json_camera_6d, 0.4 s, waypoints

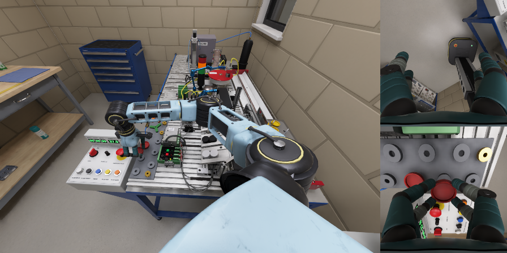R -239 110 580, -1 69 72, -5 72 -69, 25, tips 19 -20 130, 19 21 131, -19 22 131, -19 -22 131. L -443 235 143, 0 70 72, 70 -51 50, 112, tips 19 66 131, 19 -66 131, -19 -66 131, -19 66 131. Base. Head -46 46. Camera 571, 0 -70 -72
{"right": {"position": [-0.239, 0.110, 0.580], "rotation": [0.999, 0.040, -0.027, -0.048, 0.718, -0.694], "gripper": 0.025, "thumb": [0.019, -0.020, 0.130], "index": [0.019, 0.021, 0.131], "middle": [-0.019, 0.022, 0.131], "ring": [-0.019, -0.022, 0.131]}, "left": {"position": [-0.443, 0.235, 0.143], "rotation": [-0.716, -0.501, 0.486, 0.698, -0.514, 0.499], "gripper": 0.112, "thumb": [0.019, 0.066, 0.131], "index": [0.019, -0.066, 0.131], "middle": [-0.019, -0.066, 0.131], "ring": [-0.019, 0.066, 0.131]}, "base": [0.000, 0.000, 0.000], "head": [-0.799, 0.800]}

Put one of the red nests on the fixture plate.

{"right": {"position": [-0.177, 0.037, 0.541], "rotation": [0.996, 0.067, -0.062, -0.091, 0.712, -0.696], "gripper": 0.010, "thumb": [0.019, -0.011, 0.127], "index": [0.019, 0.004, 0.124], "middle": [-0.019, 0.004, 0.124], "ring": [-0.019, -0.005, 0.125]}, "left": {"position": [-0.443, 0.235, 0.143], "rotation": [-0.716, -0.502, 0.485, 0.698, -0.513, 0.500], "gripper": 0.112, "thumb": [0.019, 0.066, 0.131], "index": [0.019, -0.066, 0.131], "middle": [-0.019, -0.066, 0.131], "ring": [-0.019, 0.066, 0.131]}, "base": [0.000, 0.000, 0.000], "head": [-0.799, 0.800]}
